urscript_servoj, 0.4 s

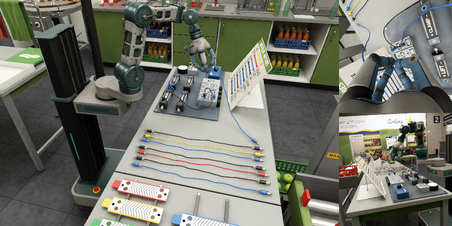R joints 25 -74 9 98 50 59 -101, 564 88 1052, 34 -21 -92, -17 95 -28, 5, tips 0 -14 155, 9 0 153, 0 10 153, -21 0 157. Torso joints 567. Base. Camera 572 -1043 1584, -14 80 -59, 99 17 -1
servoj([0.4342, -1.2847, 0.1546, 1.7080, 0.8803, 1.0301, -1.7583])
rq_move(247)
set_thumb([0.000, -0.014, 0.155])
set_index([0.009, 0.000, 0.153])
set_middle([0.000, 0.010, 0.153])
set_ring([-0.021, 0.000, 0.157])
set_torso([0.567])
set_base([0.000, 0.000, 0.0000])

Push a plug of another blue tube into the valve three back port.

servoj([0.1467, -1.0316, 0.5235, 1.4467, 1.1566, 0.8891, -1.6900])
rq_move(255)
set_thumb([0.000, -0.005, 0.150])
set_index([-0.001, 0.000, 0.147])
set_middle([0.000, 0.000, 0.147])
set_ring([0.000, 0.000, 0.146])
set_base([0.000, 0.000, 0.0002])
